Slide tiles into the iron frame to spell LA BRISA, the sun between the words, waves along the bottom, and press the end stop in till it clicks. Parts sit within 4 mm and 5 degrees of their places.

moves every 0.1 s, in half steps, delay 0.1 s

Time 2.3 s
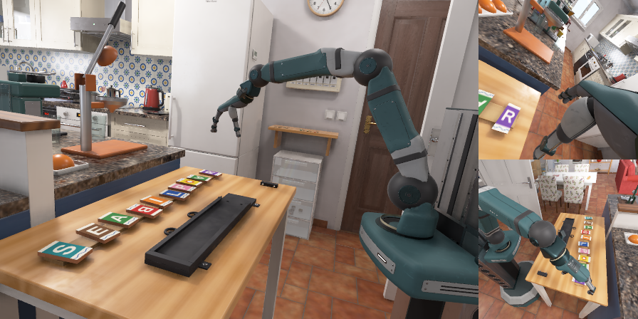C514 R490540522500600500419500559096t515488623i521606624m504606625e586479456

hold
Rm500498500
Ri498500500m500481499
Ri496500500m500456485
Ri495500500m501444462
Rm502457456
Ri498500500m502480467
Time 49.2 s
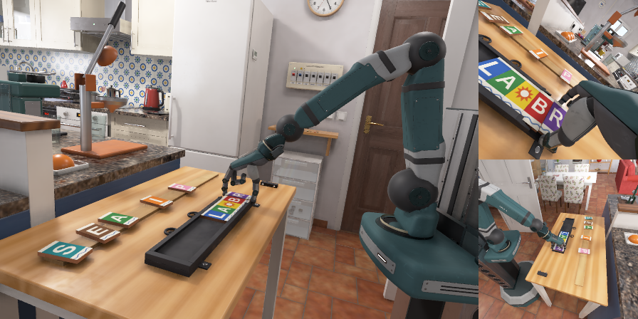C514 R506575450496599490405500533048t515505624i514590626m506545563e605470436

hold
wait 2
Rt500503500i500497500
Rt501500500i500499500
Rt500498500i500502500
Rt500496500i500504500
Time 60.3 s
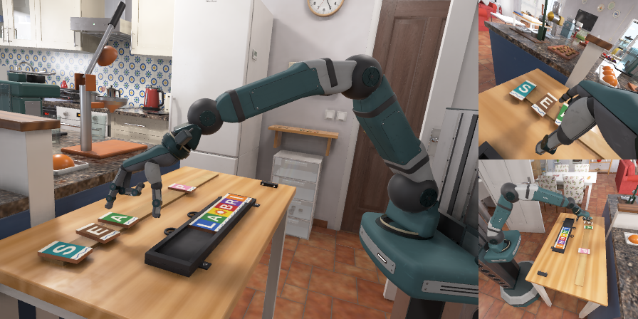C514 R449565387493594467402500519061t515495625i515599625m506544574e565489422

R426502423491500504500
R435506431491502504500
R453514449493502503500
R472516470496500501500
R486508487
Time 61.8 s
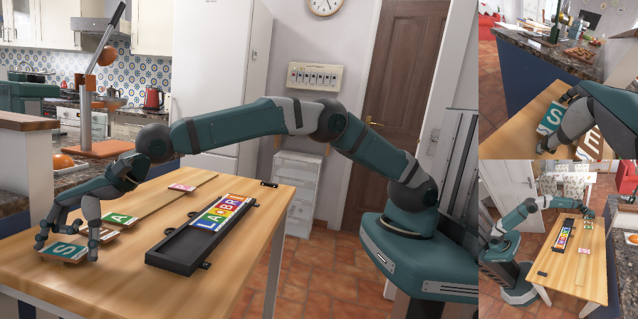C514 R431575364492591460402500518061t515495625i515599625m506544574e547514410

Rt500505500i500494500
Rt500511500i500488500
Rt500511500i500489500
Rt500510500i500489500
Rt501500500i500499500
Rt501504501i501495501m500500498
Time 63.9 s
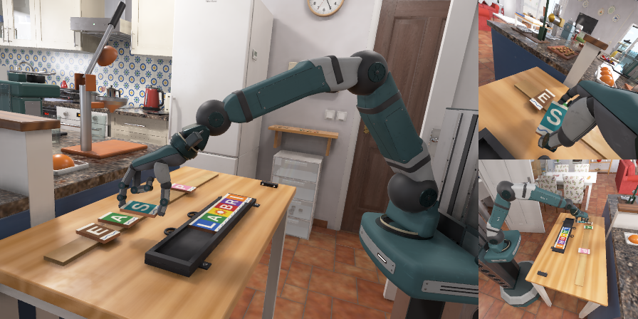C514 R456565394492595471402497517048t515503624i515588625m506544564e570485424

R565500581509502496500
R565500579509502496500
R565500581509504496500
R567500581509504498500
R567500581509504496500
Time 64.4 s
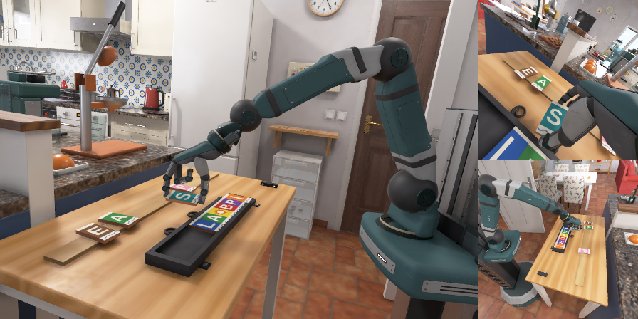C514 R474565415494598479402498519049t515503624i515588625m506545562e585476431

R565498581509504496500
R564500583509506496500
R566500583509508496500
R566500583509508496500
R564500583509508494500
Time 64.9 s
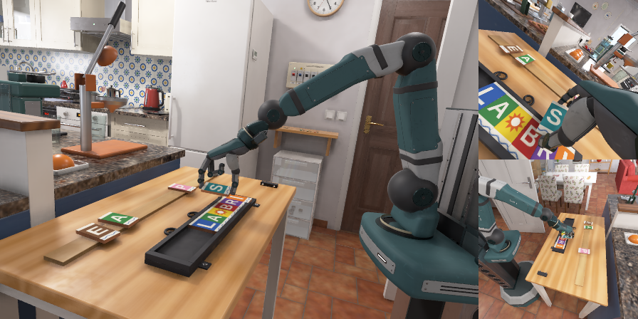C514 R492565436495599487403498524049t515503624i515588625m506545562e601471434

R564504583508510493500
R560510576507510495500
R541522556505508497500
R522530533503504496500
R507522516
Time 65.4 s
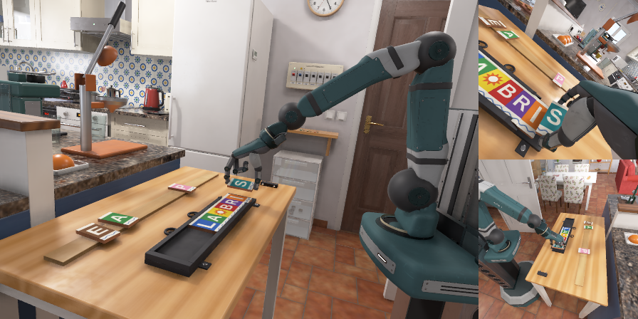C514 R507567455497600494405499532049t515503624i515588625m506545562e611470435

hold
hold
hold
R500500502
hold
R500504502
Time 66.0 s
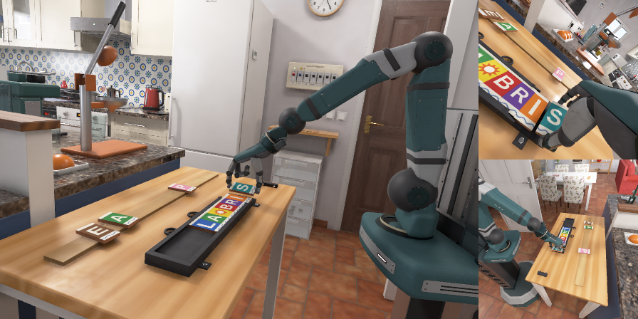C514 R508570457498600494406500533049t515503624i515588625m506545562e609470435

R500514502
R498520502
R498520502
R497514493
R494506482498500502500
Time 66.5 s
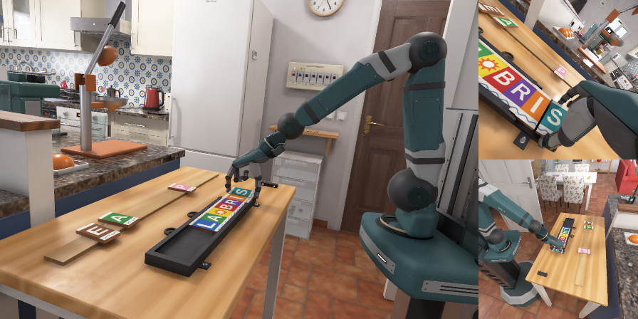C514 R508574457498600494406500533049t515503624i515588625m506545562e607470436

R490502471495500503500
R487502465493500503500t502510501
R487502463493500503500
R489502467493500503500
R491502476496500501500
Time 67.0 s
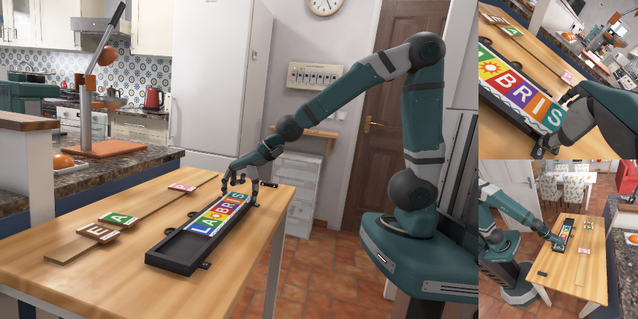C514 R505575449496599490405500533049t515503625i515588625m506545562e605470436

hold
R499502496
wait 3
Rt501507500i500494500
Rt500502500i500498500
Rt500499500i500501500
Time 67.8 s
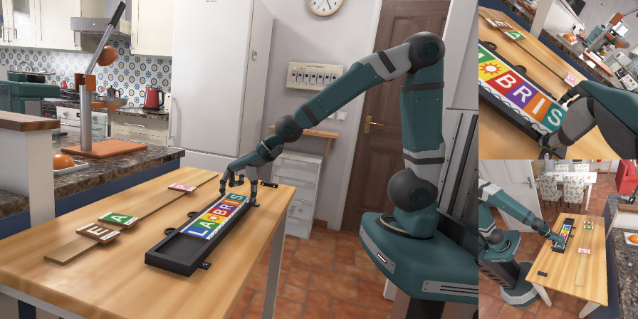C514 R504575447496599488405500532049t515503625i515589625m506545562e605470435

Rt500496500i500503500
Rt500494500i500506500m500500501
Rt500491500i500510500m500499505
Rt500491499i500510499m500499506
Rt500496500i500504500m500500506
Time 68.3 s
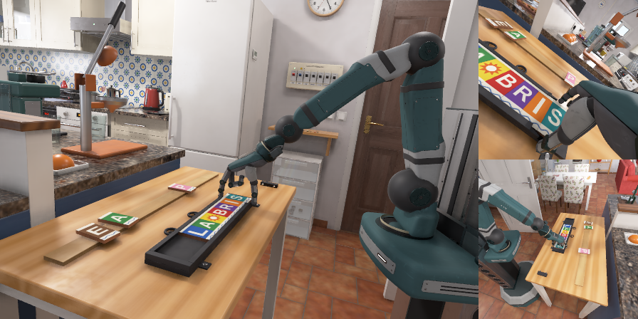C514 R504575447496599488405500532062t515495625i515598625m506544565e605470435

R500494500t500502500i500499500m500500506
R500478500m500500506
R495460497
R473454482498498502500
R446460464496496501500
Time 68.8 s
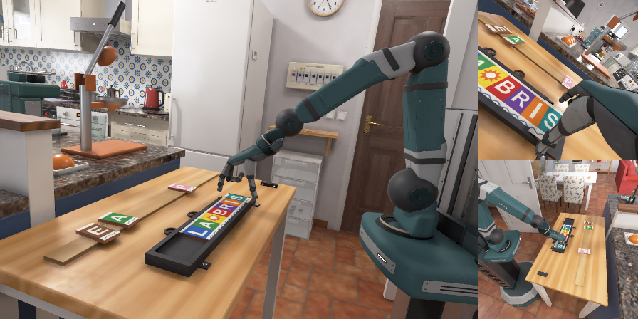C514 R503569446495599488405500532062t515495624i515599625m506544574e607470435

R428478452494494501500
R420492444493494503500
R416500441493494505500
R417502440493496505500
R417500440493496505500
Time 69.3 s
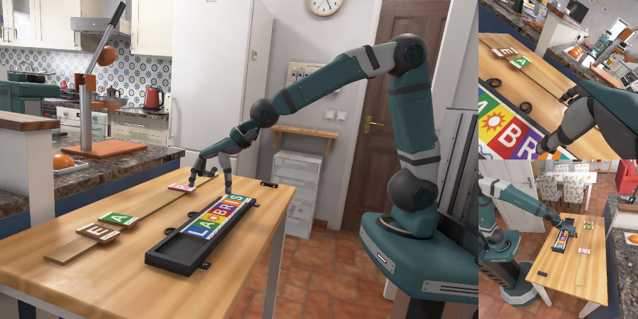C514 R483565432495598482404500528061t515495625i515599625m506544574e595473434

R417500440493498503500
R417500440491498502500
R416502441491500504500
R416502441493500505500
R416502441493500505500
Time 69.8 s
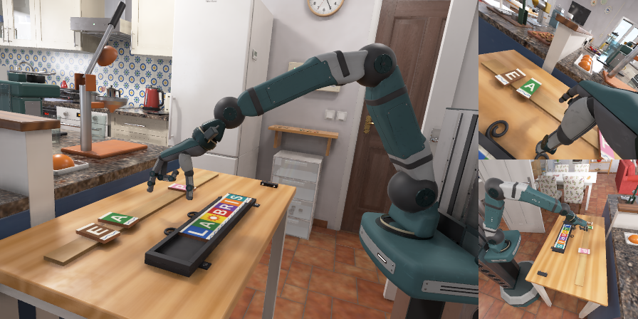C514 R461565416494597476403500526061t515495625i515599625m506544574e576480431

R418500442493500505500
R425504447493500503500
R445510462493502503500
R464516476
R484510488
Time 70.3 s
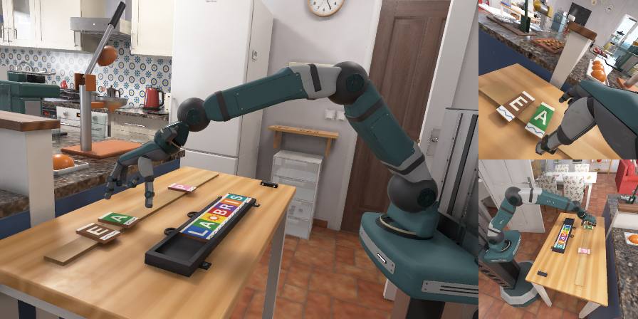C514 R442566403492595470403500526061t515495625i515599625m506544574e560492426

hold
hold
R500500500500500500500
R500500500
hold
R500504498
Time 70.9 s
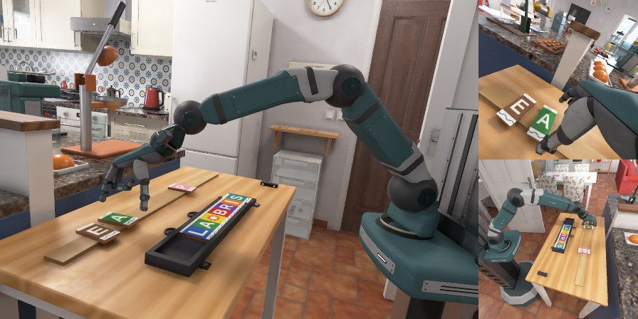C514 R441567402492595470403500526061t515495625i515599625m506544574e558494425

R498518491
R497532487500498500500
R497536487
R496532489500498500500
R497518493
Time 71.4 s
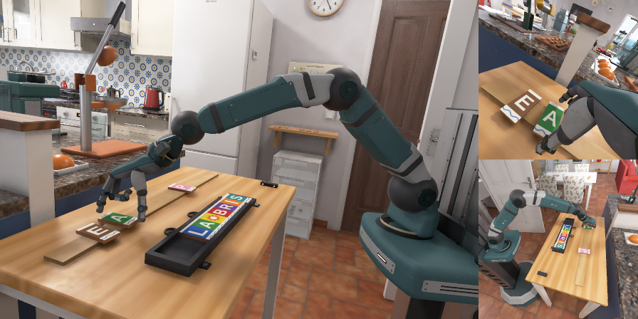C514 R440574400492595469403500525061t515495625i515599625m506544574e556496424

hold
hold
hold
Rt500507500i500492500
Rt500511500i500487500
Rt500511500i500487500
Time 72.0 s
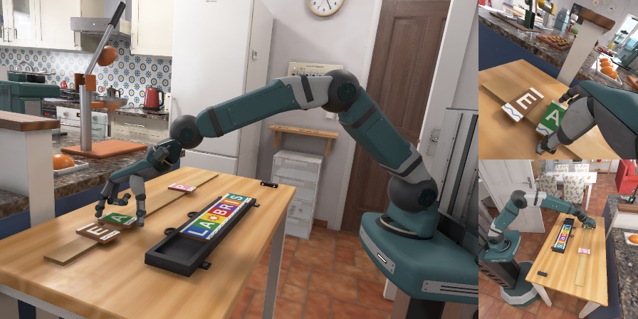C514 R440575399492595470403500525059t515497625i515597625m506544574e555497424

Rt500510500i500488500
Rt500501500i500497500
Rt501506501i501493501m500500498
R500500500t500510501i501489501m500500497
Ri501490501
R500496500t500511500i501490500m500500497
R500478500m500500497
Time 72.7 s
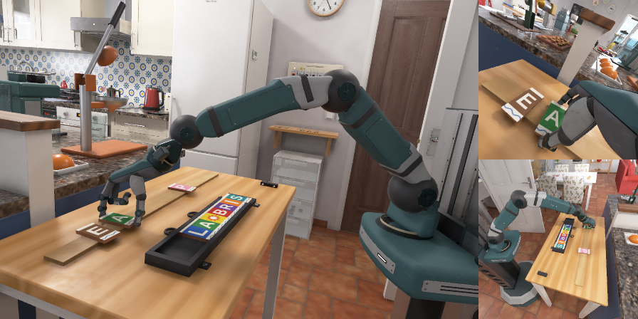C514 R440575399492595469403500525049t515503625i515588626m506544571e555497424

R507458504m500500497
R528450522502500500500m500500497
R551456541506498499500
R568474555508498500500m500500497
R577492563509498498500
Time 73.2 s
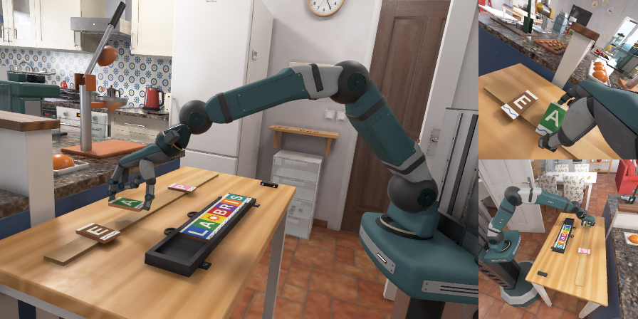C514 R446566404492596471403499524048t515503625i515588626m506544567e562490426

R580498566509500498500t501511500m500500497
R580500568509500496500
R582500568509500496500
R580500568509502496500i500489500m500501499
R581500570509502496500
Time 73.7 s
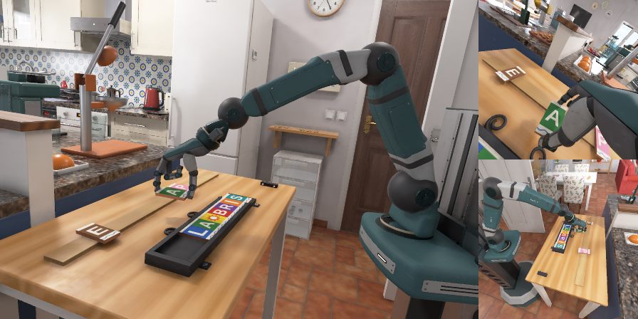C514 R467565421493598479403498524048t515503624i515588626m506544564e580478432

R579500570509502496500
R580500568509504496500
R582500568509504496500
R581500570509504496500
R579500572509506496500
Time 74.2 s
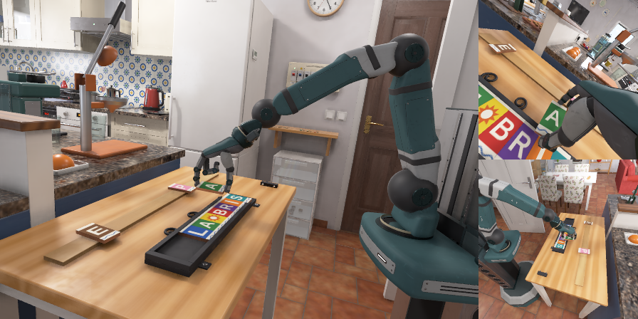C514 R489565439495599487404498527049t515503624i515588625m506545563e598472435

R579504570508508493500
R572512564508508493500
R548524545
R523532525503502496500
R509522514
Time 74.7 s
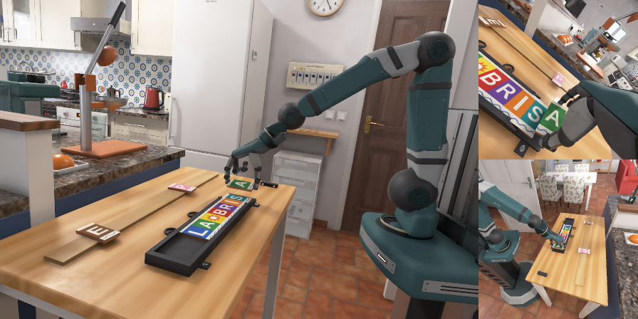C514 R507567455497600494405499532049t515503624i515588625m506545563e610470435

hold
hold
R500500502500500500500
R500502502
R500510502
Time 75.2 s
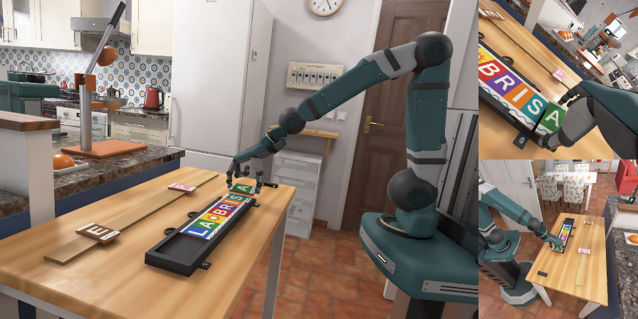C514 R508570457498600494405500533049t515503624i515588625m506545563e609470435

R498518502
R498520502
R498518498
R495510487498500502500
R491504476495500503500
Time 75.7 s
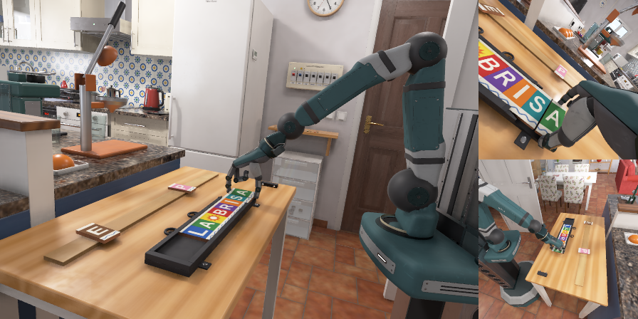C514 R508574457498600494406500533049t515503624i515588625m506545563e606470436

R489502467493500503500
R485502462493500503500
R487502465494500501500
R490502471496500501500
R494502482
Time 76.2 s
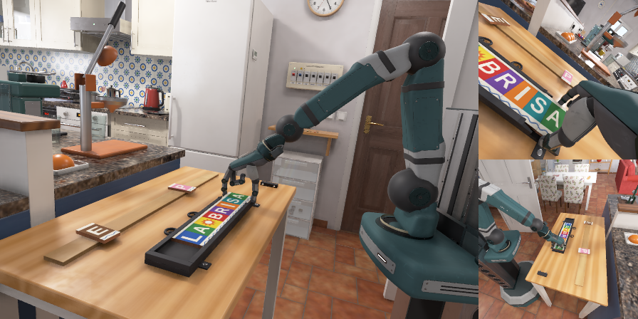C514 R505575449496599489406500533049t515503624i514588625m506545563e605470435

hold
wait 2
Rt501510501i501490500
Rt500505500i500495500
Rt500499500i500501500
R500502498500500500500t500498500i500503500
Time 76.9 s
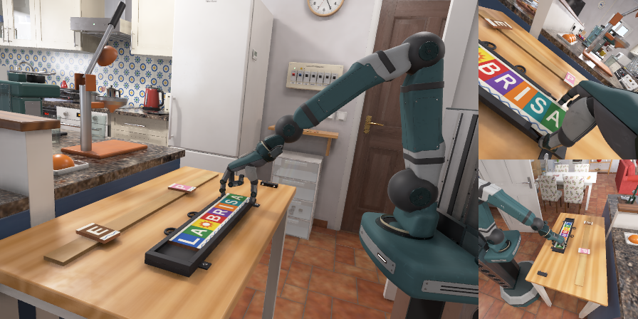C514 R504575447496599488405500533049t514503624i514588625m506545563e605470435

Rt500496500i500504500
Rt501492500i501509500m500499503
Rt501491500i501510500m500500506
Rt501493500i501509500m500500506
Rt501500500i500501500m500500506
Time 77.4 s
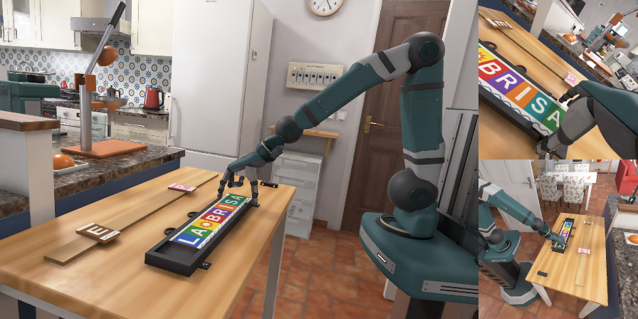C514 R504575447496599488405500532064t515493624i515600625m506544567e605470435

R504496511502500498500t500503500i500497500m500499505
R511494525504500499500m500499504
R515494534506500499500m500499503
R516496538507500497500
R510500531505500497500m500500501
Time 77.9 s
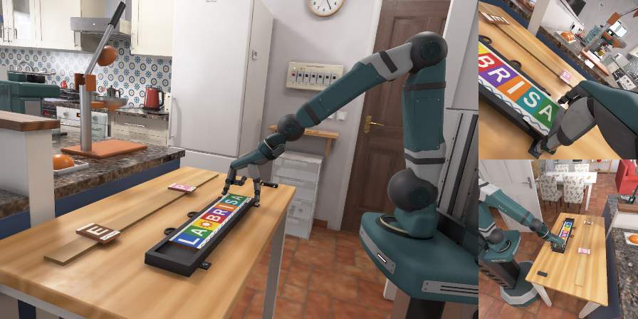C514 R507574452497600492405499532059t515495624i515594627m506543574e606470435

R505500515
hold
hold
hold
hold
R498500500t500508500i500501498
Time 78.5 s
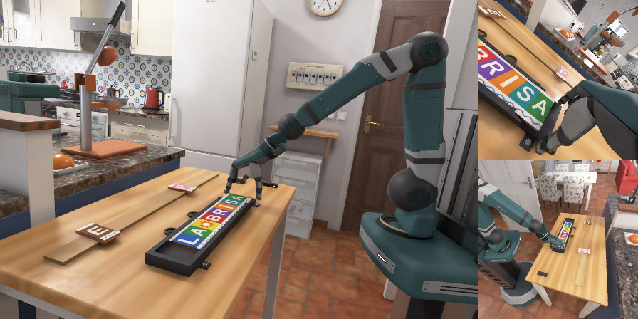C514 R508574455498600493405500533059t515495624i515594627m506543574e607470436

R498500498t500512500i500496498
R499500496t500512500
R499500494t500511500i500492499
R493500484498500502500t500511500i500488500
R490500471495500503500t500511500i500487500
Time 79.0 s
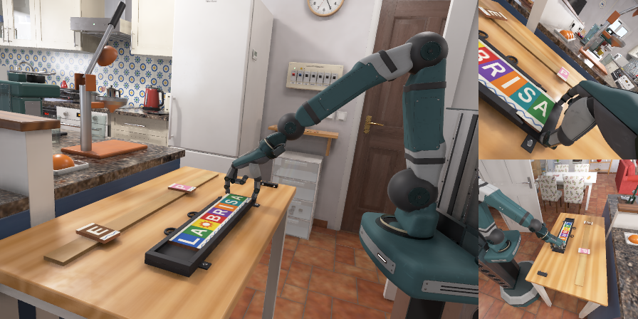C514 R507574454497600493405500533041t515510624i515587625m506543574e607470436

R486500460493500503500t500510500i500488500
R484500458491500502500t500509500i500488500
R486502460491500502500t501508500i500488500
R489502467493500503500t501509500i500488500
R491500474t501510500i501488500
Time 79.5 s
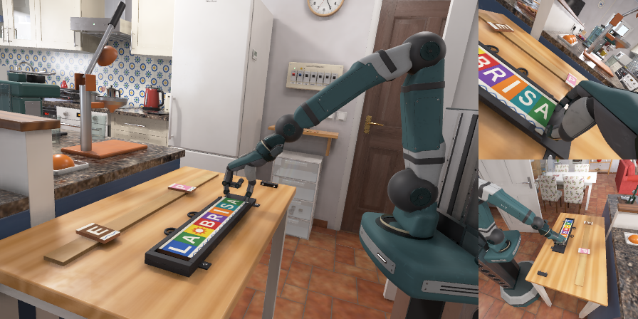C514 R504574444495599486405500533018t514523624i515569625m506543574e605470435

R494500480496500501500t501511500i501494500
R497502487t501504500i501495500
Rt500504500
Rt501507497i501490497
Rt503523491i504476490m500500497
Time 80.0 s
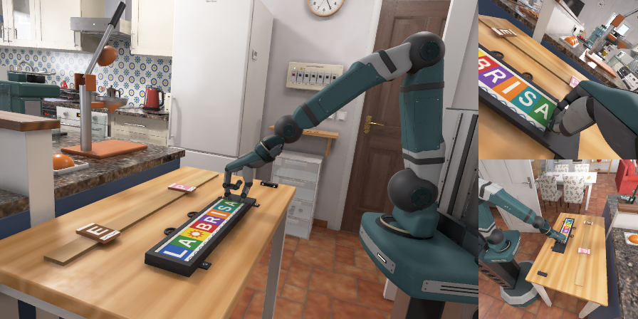C514 R503574441495599484406500533005t514532625i516561626m506543574e604470435

R500498498t504528488i505471486m500500498
R504484503500502500500t502512495i502487494
R505468507t500488502i498506500m500500501
R517456528506500499500t501474504i498524503m500500502
R528458551511500498500t501474503i497525502
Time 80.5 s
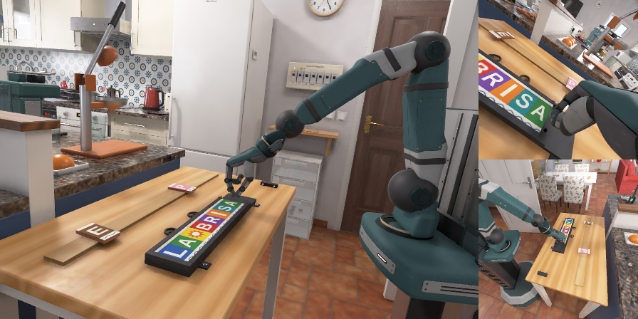C514 R504569443494599485406500534000t515539621i518554623m506543573e607470434

R539474569515500497500
R544492581517500497500
R547500588519500496500
R548500590520500494500
R548500590520500494500
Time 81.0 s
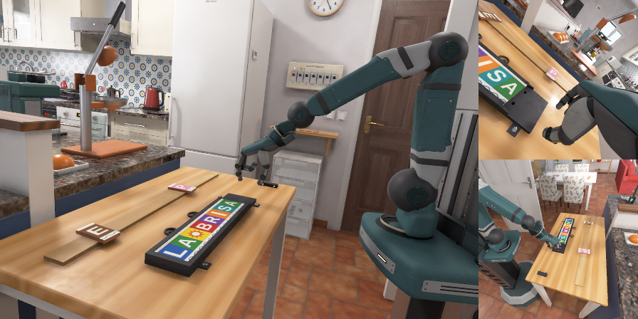C514 R514565462497600499406497533029t515516624i515577625m506543574e617469433

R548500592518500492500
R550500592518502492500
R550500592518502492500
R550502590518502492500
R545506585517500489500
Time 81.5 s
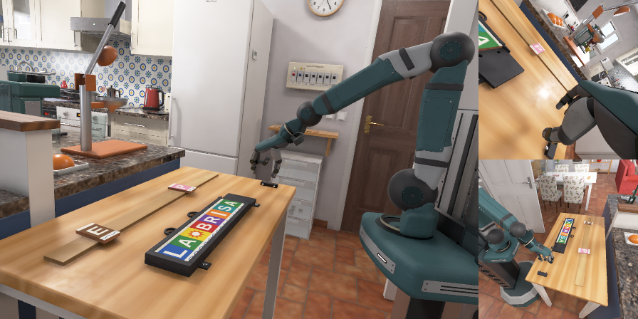C514 R527565486503599515406498534030t515516624i515577625m506543574e619469432

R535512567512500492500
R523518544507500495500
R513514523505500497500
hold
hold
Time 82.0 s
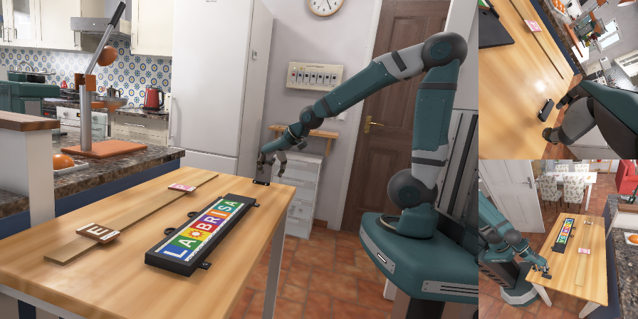C514 R533568498508597523406500533030t515516624i515577625m506543574e617469434

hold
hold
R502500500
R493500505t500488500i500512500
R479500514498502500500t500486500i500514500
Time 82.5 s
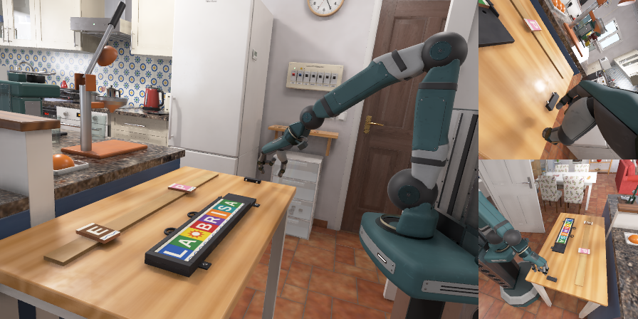C514 R533568498508597523406500534030t515516624i515577625m506543574e617469434

R461502522498502502500
R446500532498502502500i500505500
R444500531498502502500
R456500525
R472500515
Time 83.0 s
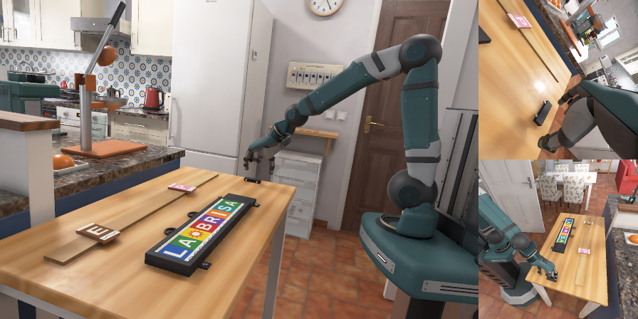C514 R521568505508598520406500535051t515502624i515591625m506543574e607470441

R489498506
R498500502
hold
hold
R500512498
R500522498
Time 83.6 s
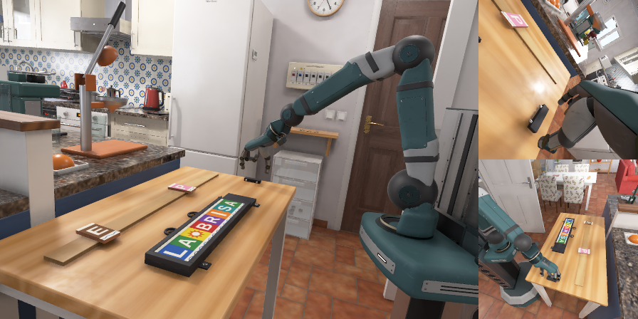C514 R519568506508598521406500535051t515502624i515591625m506543574e604471443

R498530498
R498532498500500500500
R498528498
R500522498
R500512498
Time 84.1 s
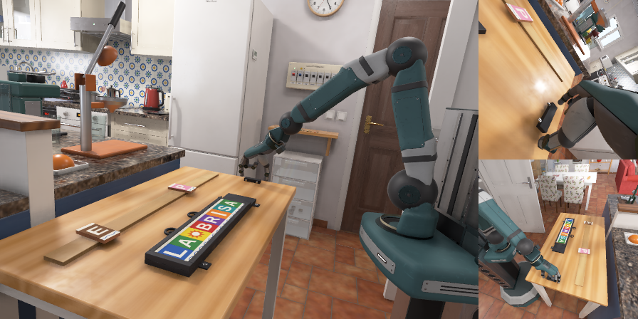C514 R519575506508598520406500535051t515502624i515591625m506543574e601472445

hold
hold
Rt500508500i500493500
Rt500515500i500487500
Ri500487500
Rt500512500i500488500
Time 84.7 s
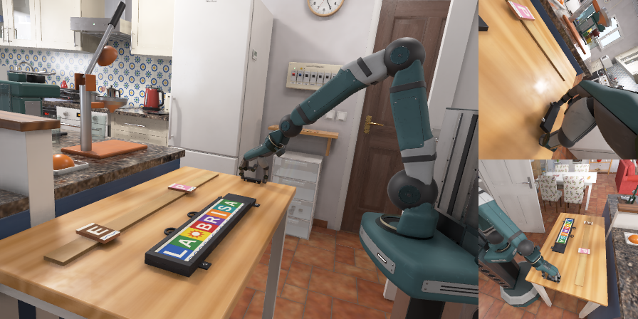C514 R519577505507598521406500535042t515508624i515585625m506543574e600472446

Rt500501500i501498500
Rt500505500i501494500m500500498
R500502500t500509499i501490499m500500497
Rt501510499m500500497
R500498500t501511499i501488499m500500497
R500480500m500500497
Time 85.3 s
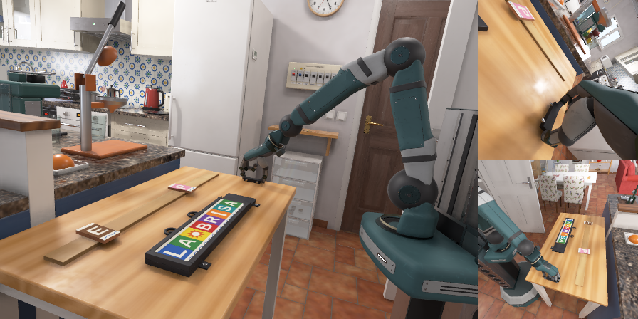C514 R519577505507598521406500535037t515511624i515582625m506544572e600472446

R499460496500498500500m500500497
R495446474500494500500m500500497
R490444449500488500500
R485464423502480500500m500500497
R481488404502476498500
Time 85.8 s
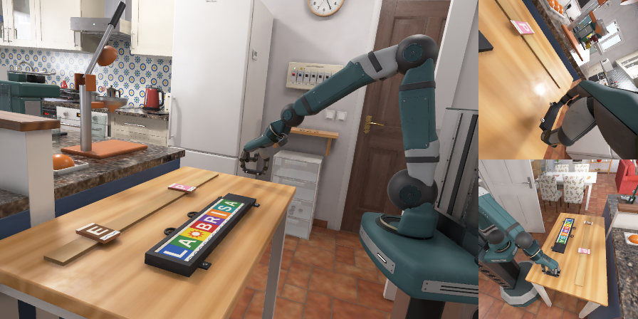C514 R518566500507598521405500530036t515511624i515581625m506544567e607471441

R479498395500472498500m500500497
R478502393500472500500
R479512395500472500500
R481520406500476500500m500501499
R487532436500484500500
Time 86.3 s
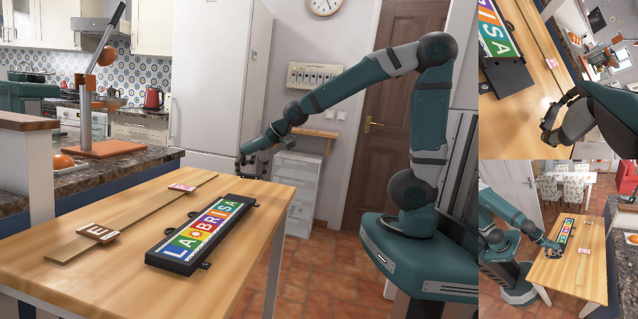C514 R513566474502597525400500506036t515511624i515581625m506544564e612470435

R493538466500492500500
R495526485
hold
hold
hold
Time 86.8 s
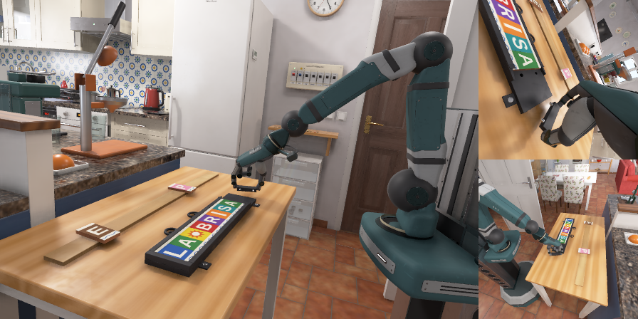C514 R512572466500597525400500498037t515511624i515581625m506545563e610470436

R497516495498500500500
R495528493
R496518491498500502500
R496500489496502501500
R496492491494506501500
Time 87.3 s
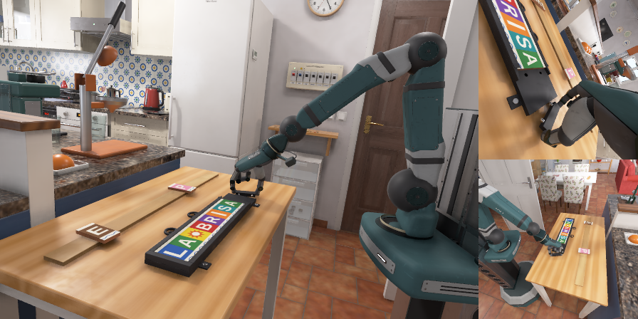C514 R511576464500597524400500499037t515511624i515581625m506545563e607470436

R495492493492508500500
R497492493492510500500
R497494495490512500500t502513499i501491499
R496494497490512500500
R498496498491512502500
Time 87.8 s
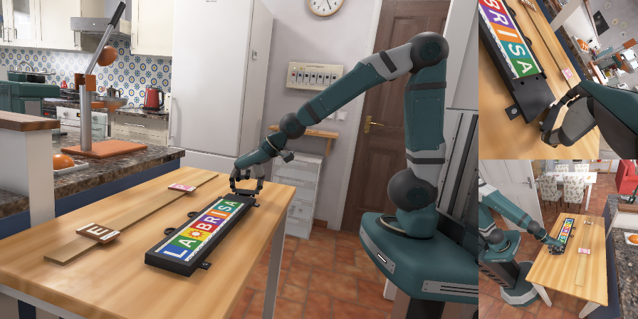C514 R510574463501599516400500507036t515512624i515580625m506545563e607470436

R499496496491510502500
R499496496491510502500t501511499i501489499
R497496495492512500500
R497496495489512502500
R497496495491512502500
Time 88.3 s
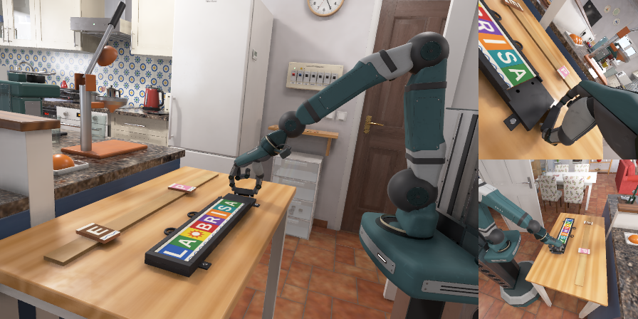C514 R510573461501600508402500517033t515514624i515579625m506545563e608470436

R499496496491510502500
R497496495491510502500
R497498493491512502500
R498498491491512502500
R497498487491510502500
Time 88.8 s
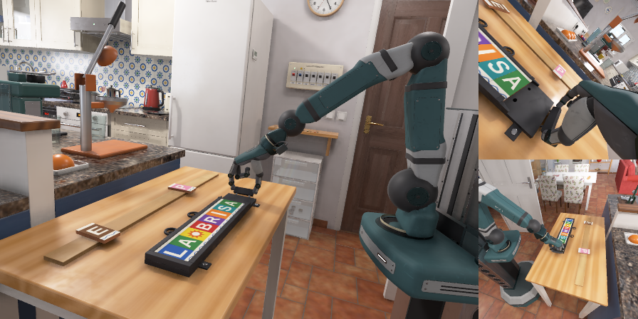C514 R509572460500600499404500528036t515512624i515580625m506545563e608470436

R495498485493506503500
R495498485
R496488489498500502500
R496478491
R491482474496500501500
